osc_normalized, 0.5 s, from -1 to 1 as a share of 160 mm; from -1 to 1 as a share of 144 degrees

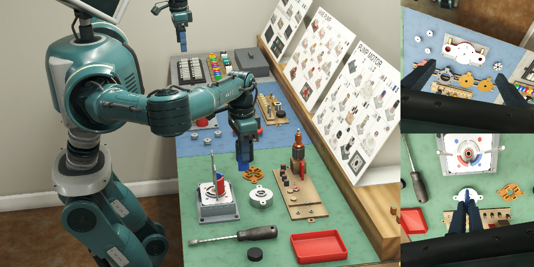R 407 -267 159, 1 0 -100, -8 100 0, 7. L 327 349 302, 0 0 -100, 0 100 0, 110. Base. Camera 153 -1460 845, 10 89 -45, 98 -15 -8

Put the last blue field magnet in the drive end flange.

[-0.472, 0.000, 0.142, 0.001, 0.002, -0.253, 0.90, 0.000, 0.000, 0.000, 0.000, 0.000, 0.000, -1.00, 0.000, 0.000, 0.000]
